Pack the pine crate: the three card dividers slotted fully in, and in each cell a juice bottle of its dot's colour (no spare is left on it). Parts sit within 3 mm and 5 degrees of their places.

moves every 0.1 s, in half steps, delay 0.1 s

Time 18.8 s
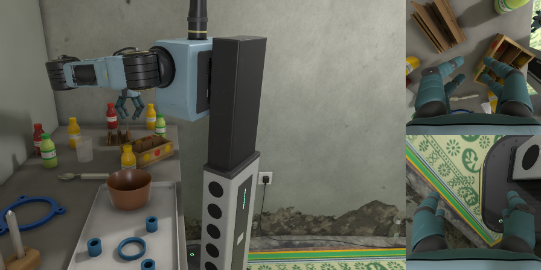C522 R540728545520597486443500418112t519434631i519566631m481566631r481434631e540599552 L421597552501600499598499479032t519524631i519476631m481476631r481523631e390542481

L429528572504454501500
L430538570502454501500
L434544565502458501500
L447548553501468503500
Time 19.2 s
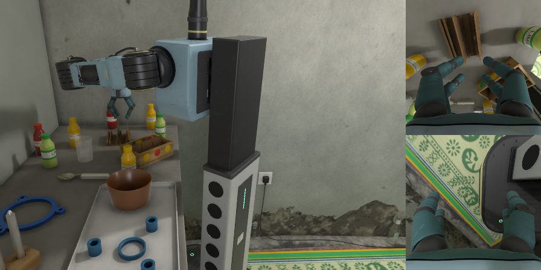C522 R540728545520597486443500418112t519434631i519566631m481566631r481434631e540599552 L409602564501600499600499506032t519524631i519476631m481476631r481523631e394543488

L463544538503480503500
L481532518
hold
hold
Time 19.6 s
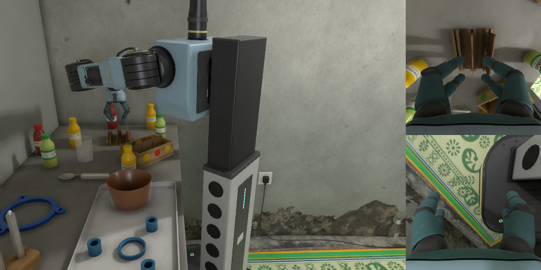C522 R540728545520597486443500418112t519434631i519566631m481566631r481434631e540599552 L403609571501600500598499518032t519524631i519476631m481476631r481523631e399546495

hold
hold
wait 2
L501516498500496500500t500495500i500504500m500504500r500496500
L500532500500494500500
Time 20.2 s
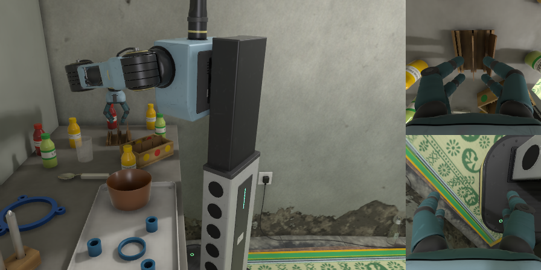C522 R540728545520597486443500418112t519434631i519566631m481566631r481434631e540599552 L402609571500600500598500518031t519524631i519476631m481476631r481523631e399547495

L500546500m500504500r500496500
L500546500t500495500i500504500m500504500r500496500
L501534498t500495500i500504500m500504500r500496500
L501522498m500504500r500496500
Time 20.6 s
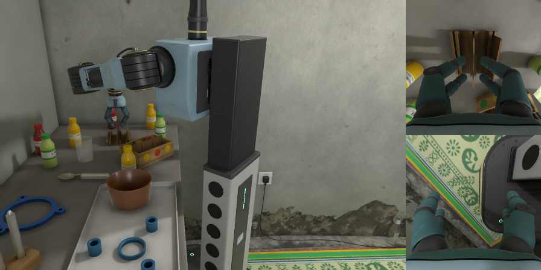C522 R540728545520597486443500418112t519434631i519566631m481566631r481434631e540599552 L402616571500600500598500521022t519519631i519480631m481481631r481519631e400549495

Lt500495500i500504500m500504500r500496500
Lt500495500i500504500m500504500r500496500
Lt500495500m500504500r500496500
Lt500495500i500504500m500504500r500496500
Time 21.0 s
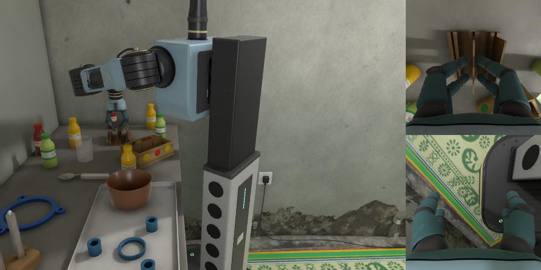C522 R540728545520597486443500418112t519434631i519566631m481566631r481434631e540599552 L402618571500600500598500521012t519512631i519485631m481485631r481515631e401550496

Lt500495500i500504500m500504500r500496500
Lt500495500m500504500r500496500
Lt500496500i500504500m500499500r500498500
L501496496t500499500i500504500r500501500
